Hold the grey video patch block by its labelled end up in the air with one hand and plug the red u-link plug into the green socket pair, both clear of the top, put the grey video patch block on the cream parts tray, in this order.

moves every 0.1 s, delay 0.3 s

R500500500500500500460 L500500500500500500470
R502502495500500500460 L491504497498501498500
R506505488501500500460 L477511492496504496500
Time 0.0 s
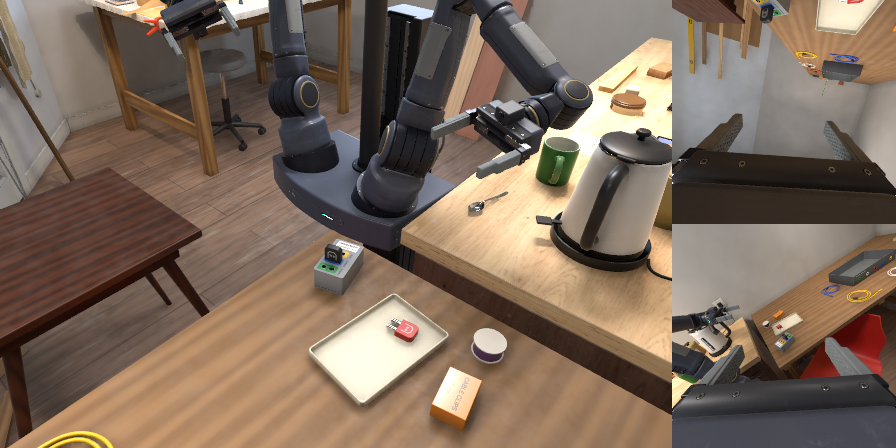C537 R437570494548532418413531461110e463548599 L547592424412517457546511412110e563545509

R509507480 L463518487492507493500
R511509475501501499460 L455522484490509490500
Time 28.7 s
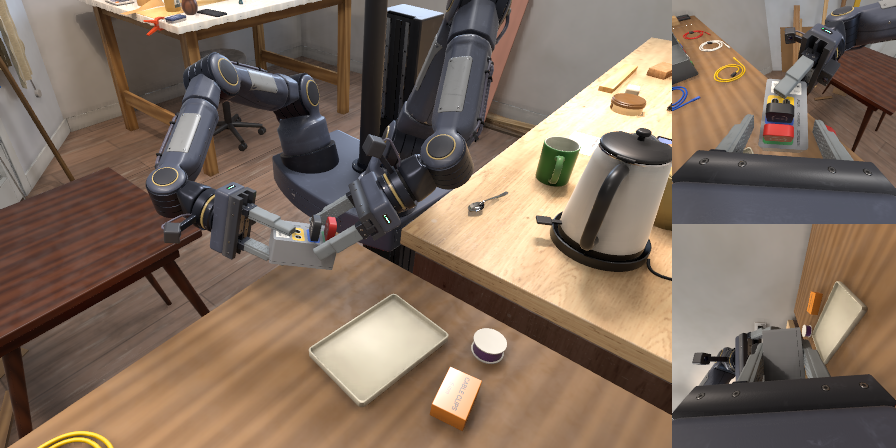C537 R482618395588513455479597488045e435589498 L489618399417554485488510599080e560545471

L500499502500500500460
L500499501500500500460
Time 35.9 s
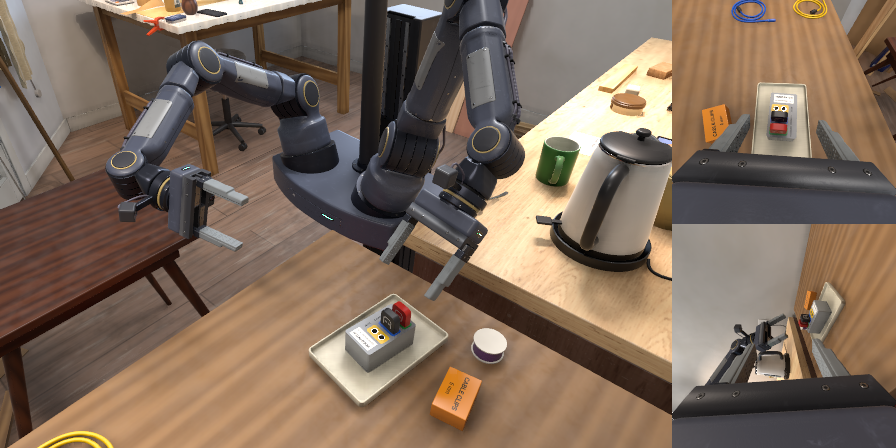C537 R462615406588512455480597487075e424586506 L526625386444572459440499580090e560544479

hold
hold
hold
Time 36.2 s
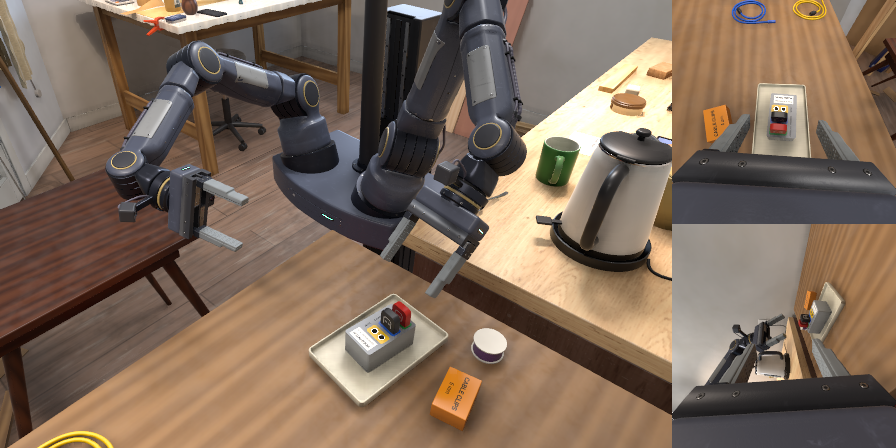C537 R462615406588512455480597488075e424586506 L526625386444572459440499580090e560544479

hold
hold
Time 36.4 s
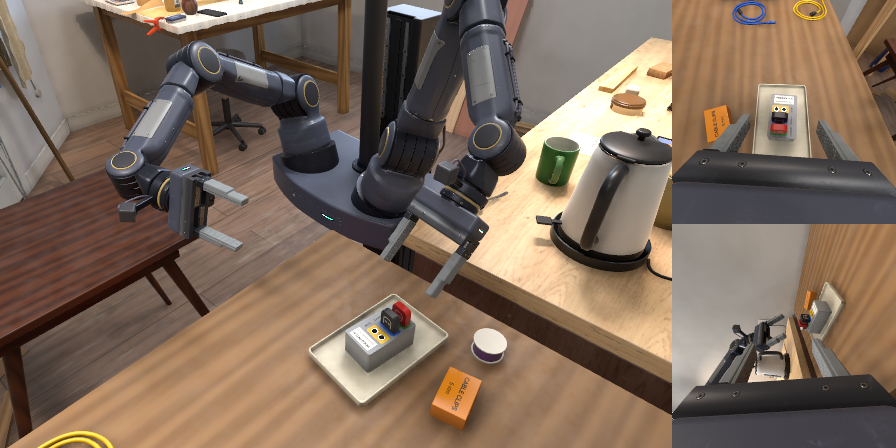C537 R462615406588512455480597488075e424586507 L526625386444572459440500580090e560544479

L500500502
hold
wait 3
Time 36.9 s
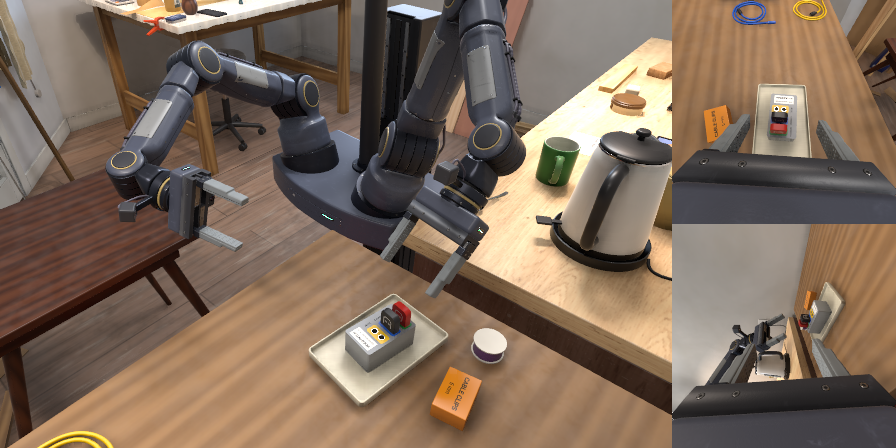C537 R462615406588512455480597488075e424586507 L526625386444572459440500580090e560544479

hold
hold
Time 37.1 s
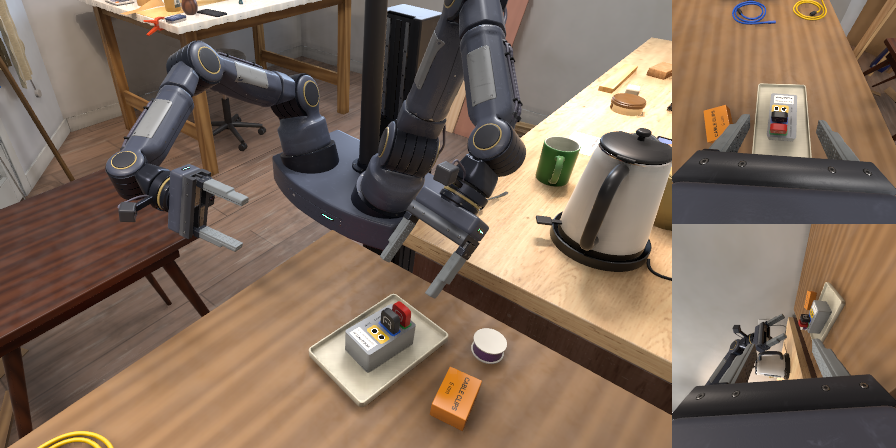C537 R462615406588512455480597488075e424586507 L526625386444572459440500580090e560544479

hold
hold
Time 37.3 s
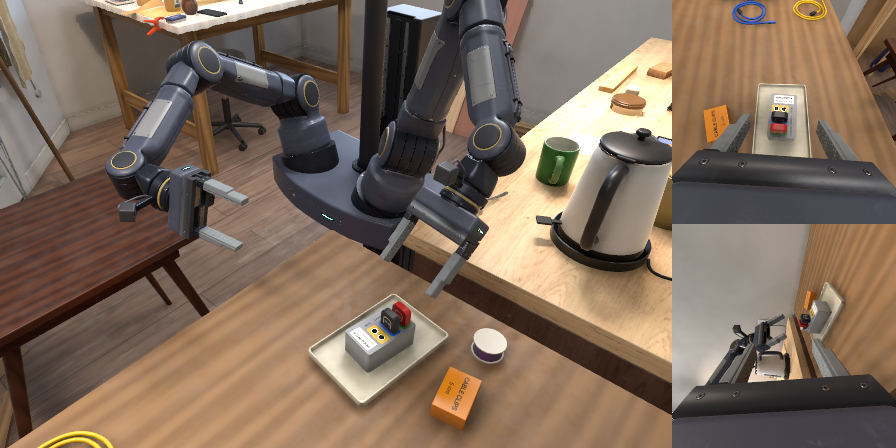C537 R462615406588512455480597488075e424586507 L526625386444572459440500580090e560544479

hold
hold
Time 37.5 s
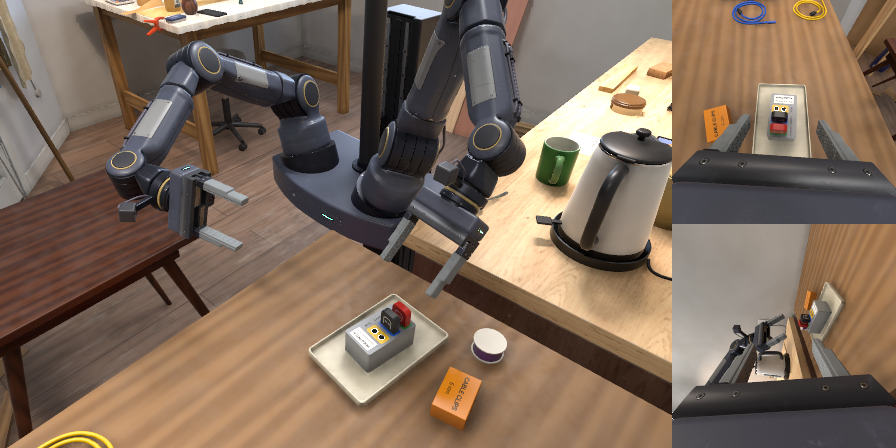C537 R462615406588512455480597488075e424586507 L526625386444572459440500580090e560544479

hold
hold
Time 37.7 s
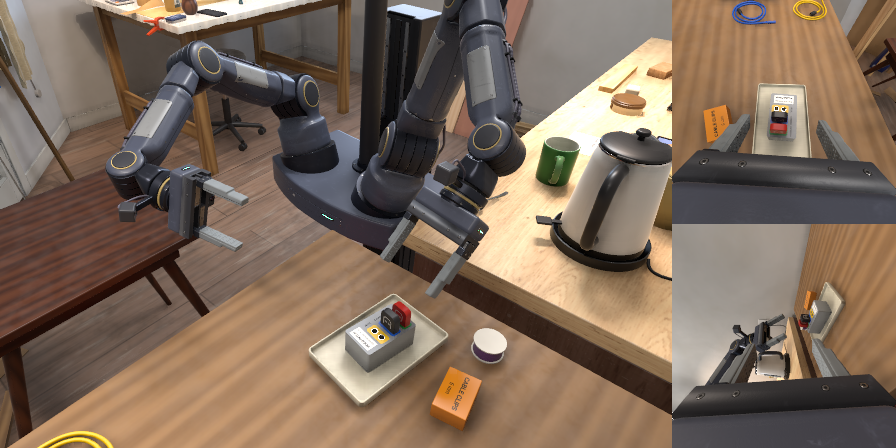C537 R462615406588512455480597488075e424586507 L526625386444572459440500580090e560544479

done
